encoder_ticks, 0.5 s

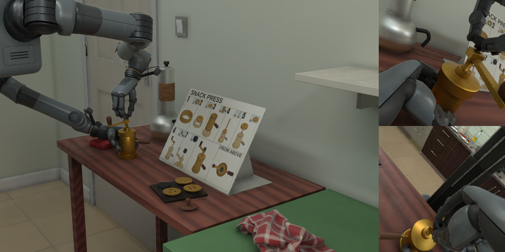R joints 74 35 -85 82 113 -95 -127, 481 -85 170, 0 0 -100, -100 -10 0, 15, tips 17 29 123, 25 62 124, 6 60 124, -13 40 63. L joints 21 27 -65 83 60 -1 44, 484 -82 43, -14 -87 -47, -99 15 0, 49, tips 17 -13 124, 26 -79 125, 6 -80 125, -14 -43 57. Torso joints 777. Base. Camera -669 -1480 616, 71 66 -27, 68 -73 0
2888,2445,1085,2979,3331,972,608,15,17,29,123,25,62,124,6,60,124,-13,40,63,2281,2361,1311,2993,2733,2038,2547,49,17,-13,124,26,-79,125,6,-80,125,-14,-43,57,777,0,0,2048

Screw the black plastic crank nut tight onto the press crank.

2813,2639,1129,3134,3399,1321,1097,1,19,47,117,24,52,121,6,52,121,-13,41,58,2285,2362,1306,2991,2738,2042,2548,35,21,-56,110,25,-56,120,6,-57,118,-13,-43,57,777,0,0,2048
